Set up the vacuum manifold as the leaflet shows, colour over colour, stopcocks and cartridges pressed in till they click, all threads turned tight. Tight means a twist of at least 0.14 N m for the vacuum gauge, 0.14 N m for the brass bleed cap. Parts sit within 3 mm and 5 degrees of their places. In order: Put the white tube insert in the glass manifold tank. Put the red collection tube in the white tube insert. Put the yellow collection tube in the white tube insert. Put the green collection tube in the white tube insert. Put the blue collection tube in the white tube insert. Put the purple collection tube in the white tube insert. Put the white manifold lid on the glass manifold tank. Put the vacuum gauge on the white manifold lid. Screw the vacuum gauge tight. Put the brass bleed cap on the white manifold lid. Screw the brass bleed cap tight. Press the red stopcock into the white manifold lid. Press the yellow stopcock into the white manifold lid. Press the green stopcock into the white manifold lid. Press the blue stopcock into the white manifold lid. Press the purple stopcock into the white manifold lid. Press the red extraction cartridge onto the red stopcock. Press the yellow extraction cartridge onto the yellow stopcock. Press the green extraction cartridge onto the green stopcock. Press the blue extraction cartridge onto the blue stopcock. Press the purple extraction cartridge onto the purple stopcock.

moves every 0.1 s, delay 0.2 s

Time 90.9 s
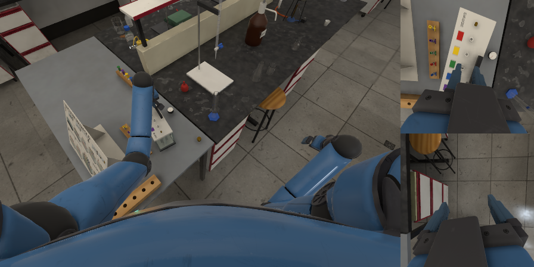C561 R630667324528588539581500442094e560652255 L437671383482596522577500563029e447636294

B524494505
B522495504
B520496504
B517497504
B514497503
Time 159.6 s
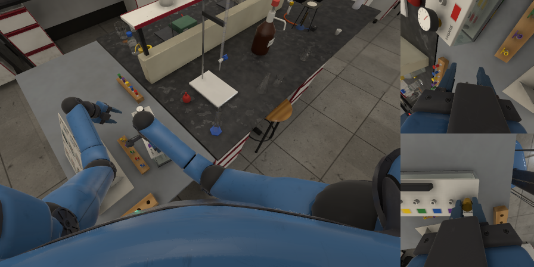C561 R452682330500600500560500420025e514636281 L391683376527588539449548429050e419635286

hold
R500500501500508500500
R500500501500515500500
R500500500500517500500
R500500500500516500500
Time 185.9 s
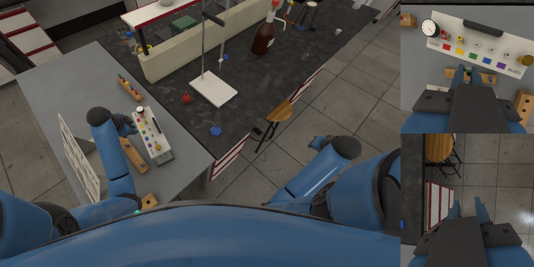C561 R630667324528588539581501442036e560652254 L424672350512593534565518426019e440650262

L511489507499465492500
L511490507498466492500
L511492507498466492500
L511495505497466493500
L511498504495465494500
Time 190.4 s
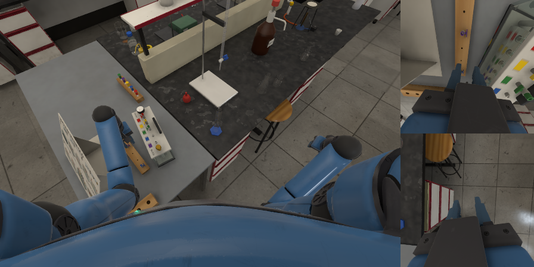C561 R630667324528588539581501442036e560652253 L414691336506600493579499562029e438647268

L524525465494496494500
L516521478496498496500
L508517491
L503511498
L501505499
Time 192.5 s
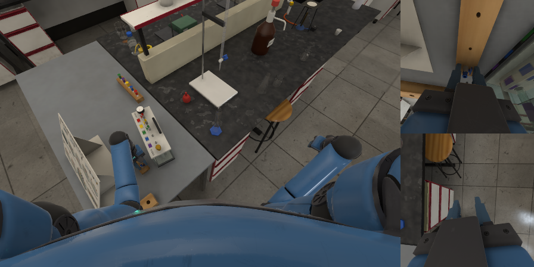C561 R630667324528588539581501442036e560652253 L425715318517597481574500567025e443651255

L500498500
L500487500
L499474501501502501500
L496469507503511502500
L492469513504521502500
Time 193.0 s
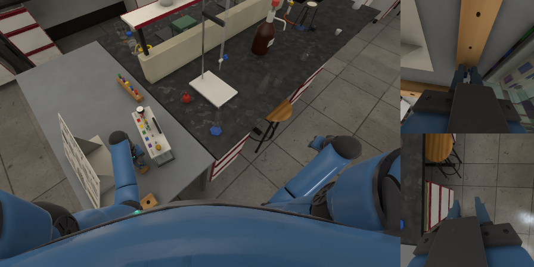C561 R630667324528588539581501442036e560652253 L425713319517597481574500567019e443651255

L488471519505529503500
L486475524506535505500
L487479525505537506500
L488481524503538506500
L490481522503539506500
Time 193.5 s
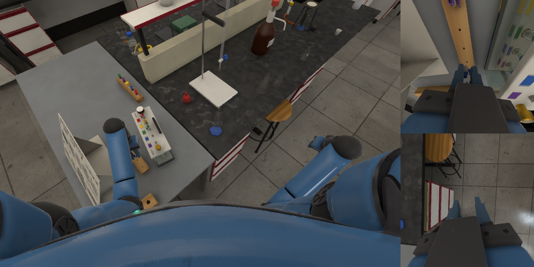C561 R630667324528588539581501442036e560652254 L420697327504599486596501529019e442650260

L492483521502538506500
L494484519501538507500
L497484518501538507500
L500484517501538506500
L502484514500539507500
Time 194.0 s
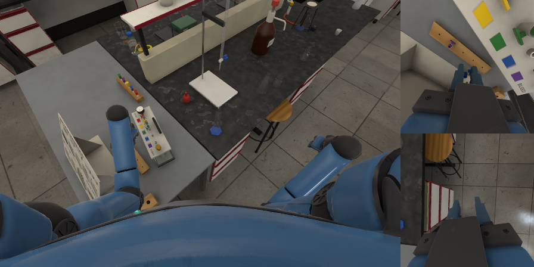C561 R630667324528588539581501442036e560652253 L415687339484599495590512458019e442648267

L506484512499539507500
L509484510498538507500
L512484508498537506500
L514485506497537506500
L517486504496537505500
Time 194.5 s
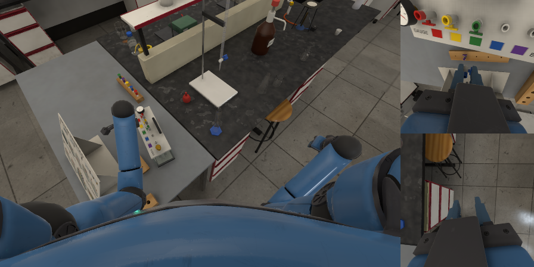C561 R630667324528588539581501442036e560652253 L417678347474596510535520409019e444649266

L519487502496537505500
L521488501496536504500
L523489500495536504500
L525492498494536503500
L525496497494535502500
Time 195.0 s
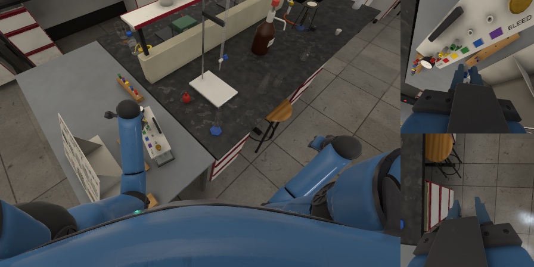C561 R630667324528588539581501442036e560652253 L427670349476594523465513407019e446649264

L524504496494532501500
L521511496493527501500
L513517497495517501500
L505520499498507500500
L501514500499502499500
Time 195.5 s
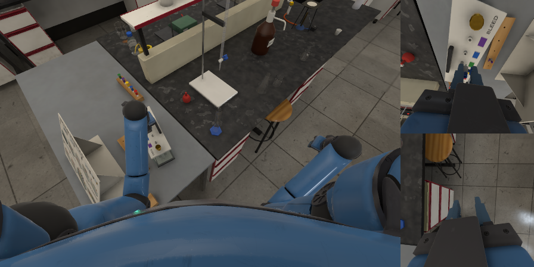C561 R630667324528588539581501442036e560652253 L440670347487596523416501445019e448650262

L500506500
L500501500500500500500
hold
L500500500
hold
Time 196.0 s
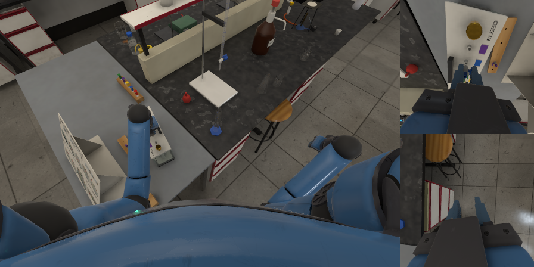C561 R630667324528588539581501442036e560652253 L442676347488597522413500451019e448650261

hold
L500503499
L500507499
L500510499
L500511499
L500512500
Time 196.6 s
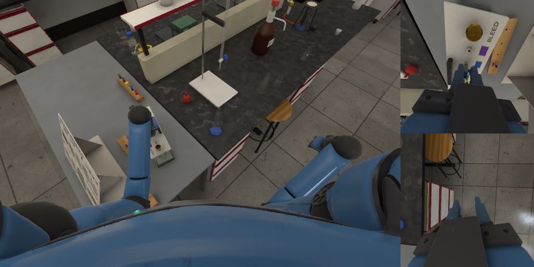C561 R630667324528588539581501442036e560652253 L442679347488597522413500451019e448650260

L500514500500501500500
L500511500
L500507500
L500503500
L500500500
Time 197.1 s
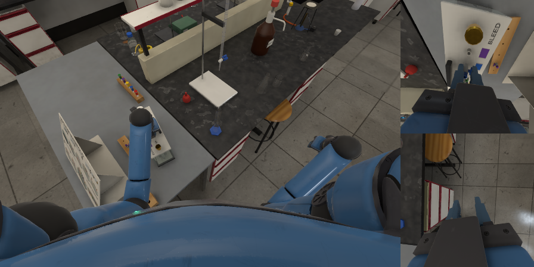C561 R629667325528588540581501442036e560652255 L441680348488596524413501452019e447651259

L500500500499500500500
hold
hold
hold
L500499500499500499510
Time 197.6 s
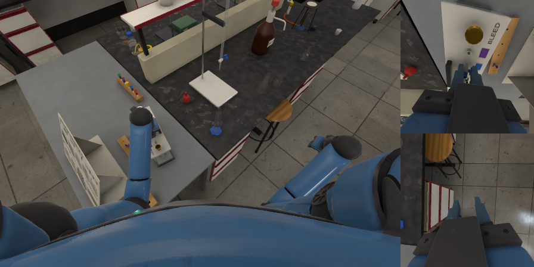C561 R630667324528588539581501442036e560652254 L441680347487597522413500452019e448650259

hold
hold
hold
L500498499
L500487499
L499475500501500500500
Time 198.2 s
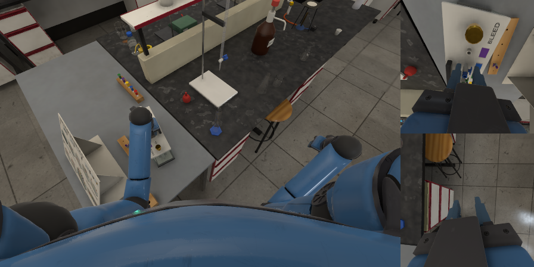C561 R630667324528588539581501442036e560652253 L442680347488597522413500451029e448650259

L495471501502499499500
L489473502503498498500
L479484502503497497500
L469498502501496496500
L459513502498495495500
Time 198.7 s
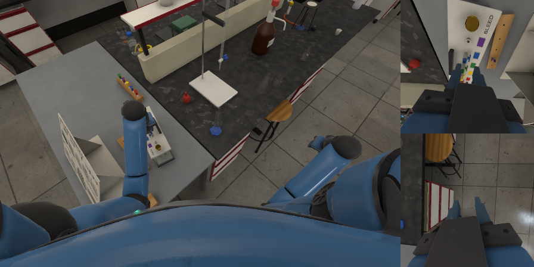C561 R630667324528588539581501442036e560652253 L440669347489596524413502451029e447650263

L453525502494494494500
L453532501489494493500
L455536500485494492500
L461538499483494490500
L467539498482495490500
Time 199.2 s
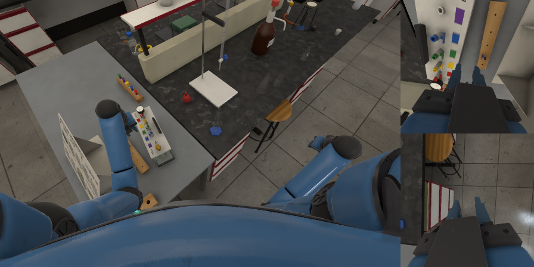C561 R630667324528588540581501442036e560652254 L417677348498599516419507442029e440648268

L474540498484496491500
L482541498487497493500
L489536498491499495500
L496528499
L500518500
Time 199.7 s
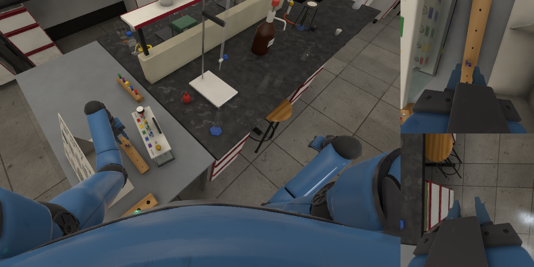C561 R630667324528588539581501442036e560652253 L400699347516598485426502433029e426639284

L501508500500500501500
L500502500
hold
hold
L500508500
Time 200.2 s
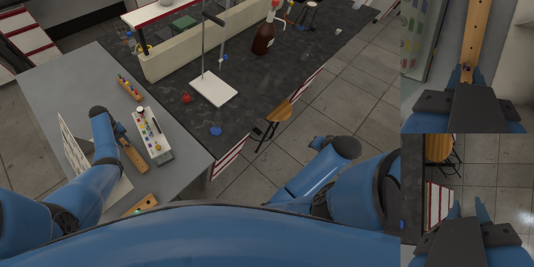C561 R630667324528588539581501442036e560652254 L399708347518597481426501433029e424636288

L500515501501500501500
L500516501
L500514500500500501500
L500508500
L499502500
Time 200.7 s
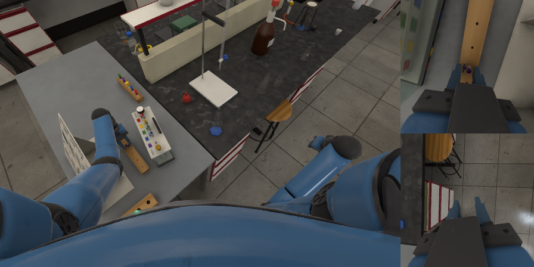C561 R630667324528588539581501442036e560652253 L399713347517597482426501433029e424635289

L499500500
hold
L500499500500500500471
hold
hold
hold
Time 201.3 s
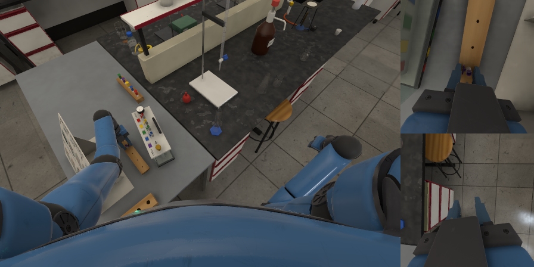C561 R630667324528588539581501442036e560652253 L399716347516597482426500433029e423635290

hold
hold
L500498500
L501485500
L501471500501498500500
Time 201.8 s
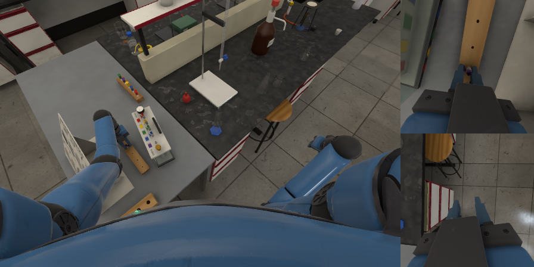C561 R630667324528588539581501442036e560652253 L399715347516597482426500433019e423635290

L505461499503492501500
L510457498504485502500
L516458498506475501500
L521462498507466500500
L523468497507462499500
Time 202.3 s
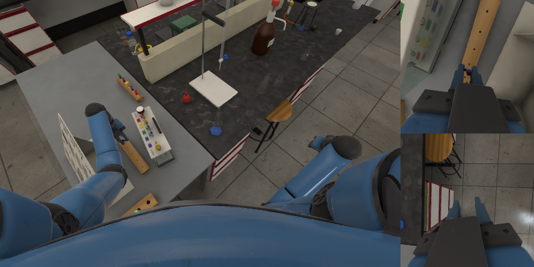C561 R630667324528588539581501442036e560652253 L401699347516598488434502424019e427640283

L524474498507461497500
L524479498507462496500
L523481498506462495500
L523483497506462493500
L523484497505462493500
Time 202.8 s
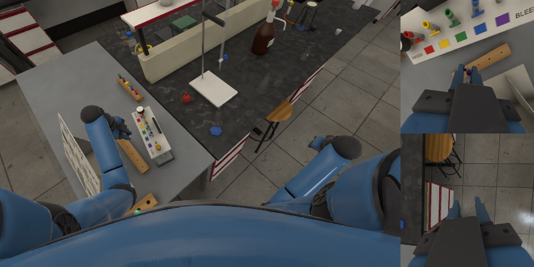C561 R630667324528588539581501442036e560652253 L414681346517597517506516401019e435647268

L522485497504463492500
L521486497503464492500
L520486496502465492500
L520486495501465491500
L519487496500465491500
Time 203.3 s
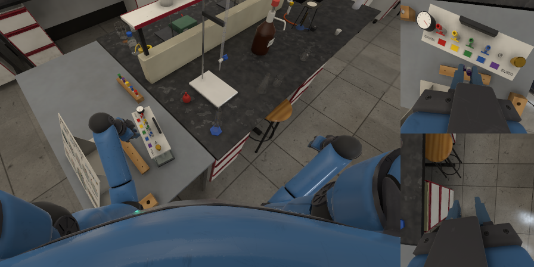C561 R630667324528588539581501442036e560652254 L427673344511593535571518432019e443651256

L519488496499466492500
L519490495498467492500
L519493494497466492500
L519496493496465493500
L518500493494466495500
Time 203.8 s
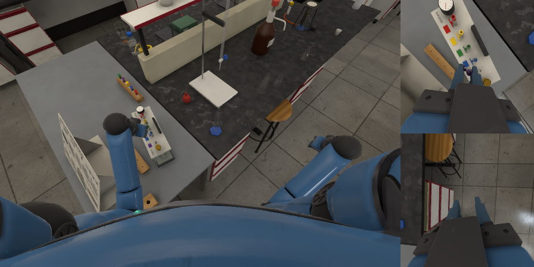C561 R630667324528588539581501442036e560652254 L437666342500593537599504490019e446651251

L517509493493469497500
L515518494493473498500
L509522496495483499500
L503522498497493499500
L500515499
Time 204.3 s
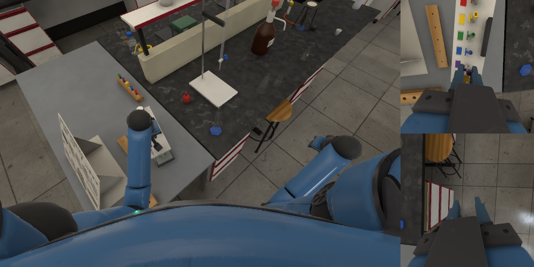C561 R630667324528588539581501442036e560652253 L446671338488596523589500546019e448651254

L500506500
L500502500
hold
hold
hold
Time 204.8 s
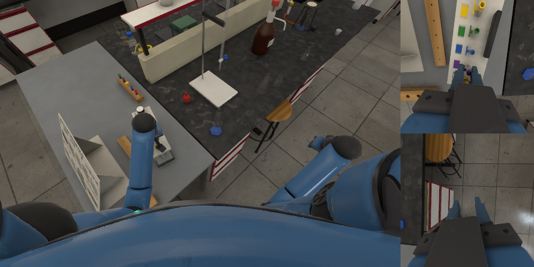C561 R630667324528588539581501442036e560652254 L447677338488597521587500549019e448651252

L500503499
L500507499500501500500
L500510499
L499511499
L500512499
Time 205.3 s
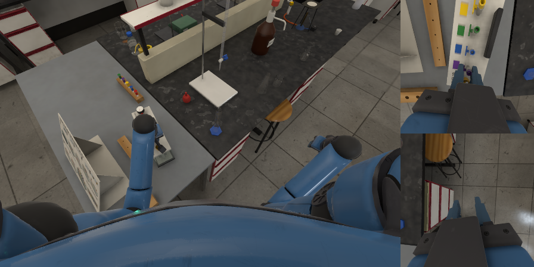C561 R630667324528588539581501442036e560652253 L447679338488597521587500548019e448651251

L500513500500500500500
L500510500
L500507499
L500503499
L500500499
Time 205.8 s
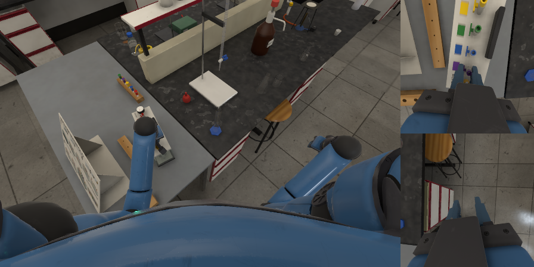C561 R629667325528588540581501442036e560652254 L446681339487596524587500548019e448652251

L500499499
hold
hold
hold
L500499500500500500510
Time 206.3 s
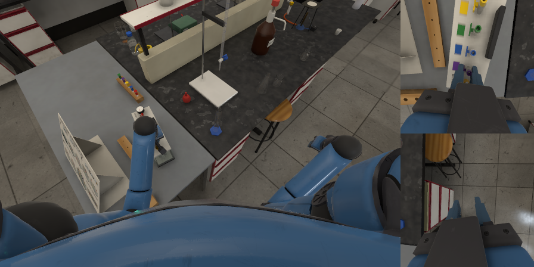C561 R630667324528588539581501442036e560652253 L447680338488597522588500548019e448652250

hold
hold
hold
L500498500
L500489500
L500479500501500500500
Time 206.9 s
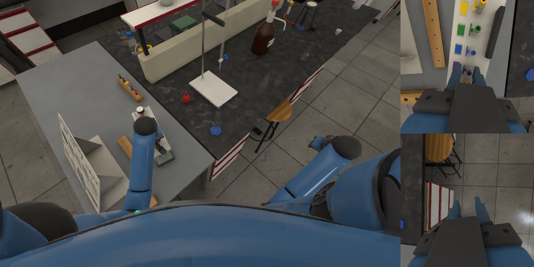C561 R630667324528588539581501442036e560652254 L447680338488597522588500548029e448652250

L500474502509500499500
L500474504516500498500
L498475504514500499500
L493475506509500500500
L481473515504500501500
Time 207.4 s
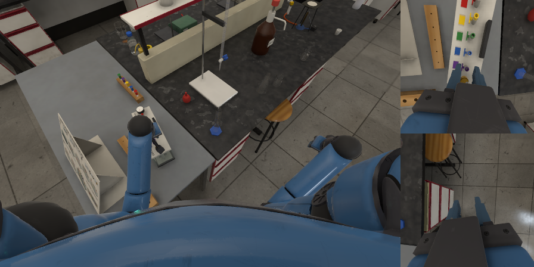C561 R630667324528588539581501442036e560652253 L447669339489593535588493548029e448652247

L468472524500501502500
L458475530498501503500
L453479533498501504500
L456487530498501504500
L463496524499501503500
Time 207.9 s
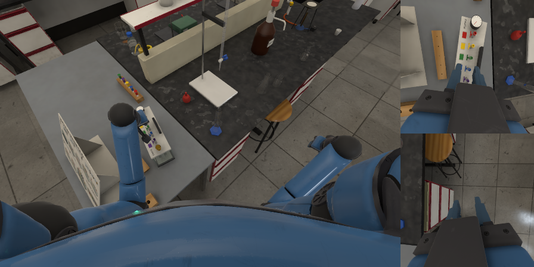C561 R630667324528588539581501442036e560652254 L433655349487590541588491546029e446650261

L476507515499500502500
L488513508
L496510503
L499504500500500501500
hold
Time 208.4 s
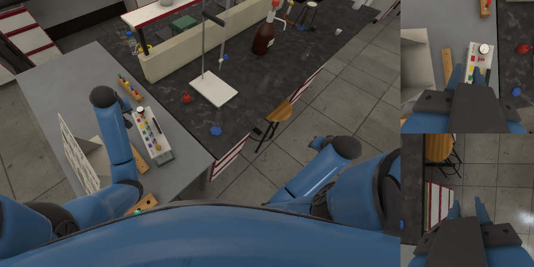C561 R630667324528588539581501442036e560652253 L417654360484591539589496545029e441646273

hold
hold
B497500498
B493501493
B488503488
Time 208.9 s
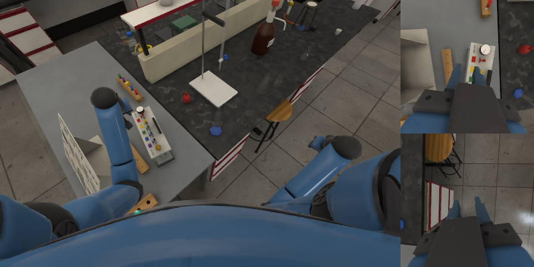C561 R630667324528588539581501442036e560652253 L416656360483591539589497545029e441646273

B482504483
L500498497501500500500 B477504478
B472505473
B468506469
B463507464
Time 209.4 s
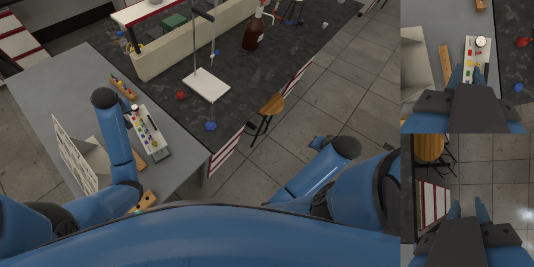C561 R630667324528588539581500442036e560652255 L416656360483591539589497545029e440646273

L500500499 B460508460
B455510456
B451511453
B448511449
B445512446
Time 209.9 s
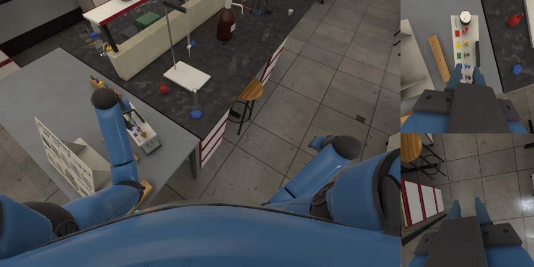C561 R629668324528588539581501442036e559652256 L416656360483591539589497545029e440646273

B441513443
B438514440
B437514438
B435515436
B433515434
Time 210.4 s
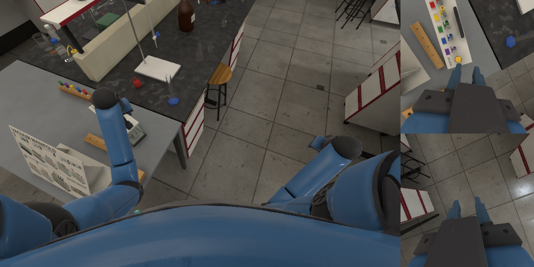C561 R629668324528588539581501442036e559652258 L416656360483591539589497545029e439646274

B431516432
B431516432
B430517431
B429516431
B430516431
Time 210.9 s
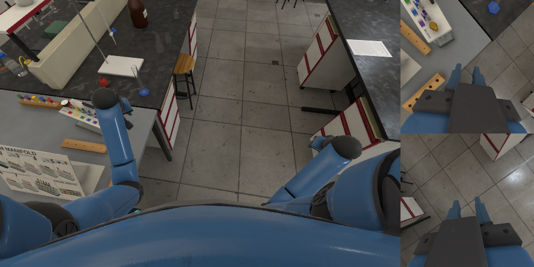C561 R629668324527588539581501442036e559652259 L416655360483590539589497545029e439647275

B430516431
B431516432
B432516433
B434516435
B436515437
